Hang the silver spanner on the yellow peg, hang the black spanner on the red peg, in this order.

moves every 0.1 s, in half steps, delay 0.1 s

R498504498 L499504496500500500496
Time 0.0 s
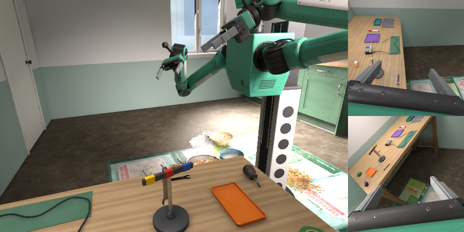C519 R490540522468550420417527549110e515580628 L526506415417554484487510599110e657499394

R500502500 L493508493502494498500
R494502501 L477518488505484495493
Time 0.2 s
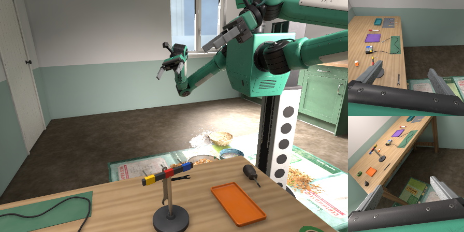C519 R491540522468550420417527549110e516580629 L527506415418554483486510598106e657498394

L468530480507476493500
R493504495 L468536471508468490494
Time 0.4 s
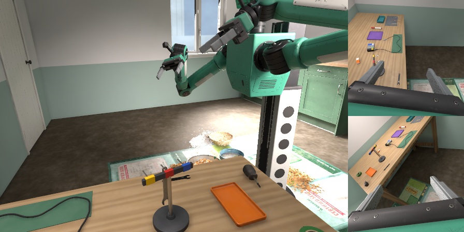C519 R490540523468550420417527550110e516580629 L523509413421557477478509597099e650498391

R499502494 L471540467508464488500
L469542467508462488494
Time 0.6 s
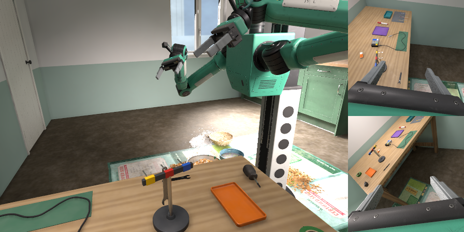C519 R490540523468550420417527550110e515580629 L519513410427561469466507594093e641500387

L472540471506464491500
L478536472505466493500
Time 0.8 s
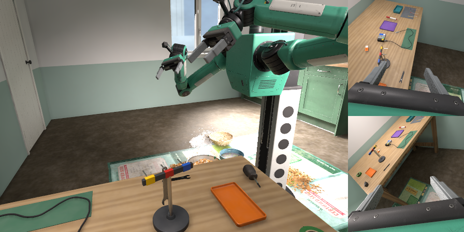C519 R490540522468550420417527550110e515580629 L516516408434564461454506589087e629507382

L482536469505468495493e363650477
L480542467505466495500e373632495
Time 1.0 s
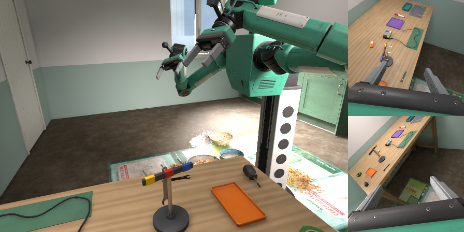C519 R490540522468550420417527550110e515580629 L514519405440566455444505583080e616522380

L478542470503462493494e379590508
R500504498 L475544474501460494500e396558511
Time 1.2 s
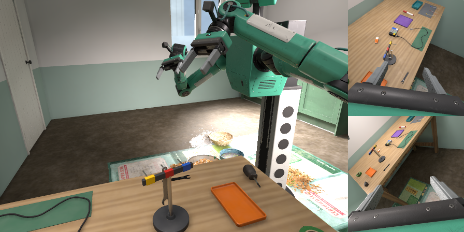C519 R490540522468550420417527550110e515580628 L512523402448568449434505575074e605532380

L471544473499460496494e419528511
L471544473499462496500e431508511
